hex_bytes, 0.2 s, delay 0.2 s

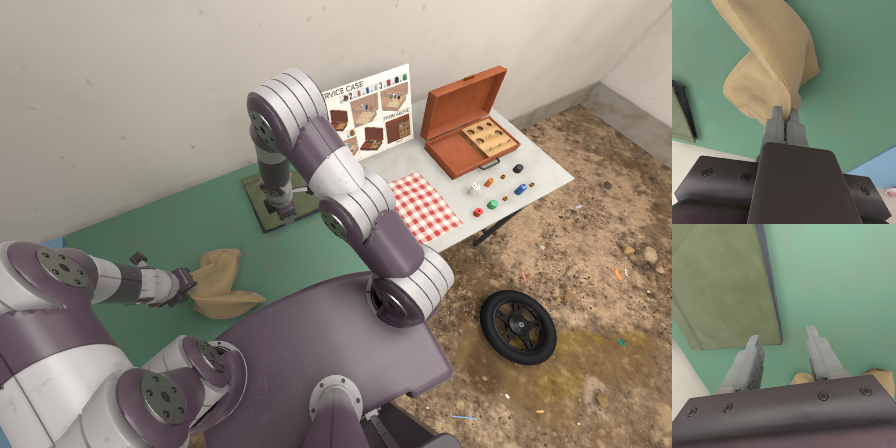R -160 726 417, -8 98 16, 46 18 -87, 50. L -401 718 178, -11 97 22, -82 4 -58, 7. Base. Camera 892, 0 89 46, 100 0 0

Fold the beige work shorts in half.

8018047FF8008008007688898908BC800800800F0D800800800
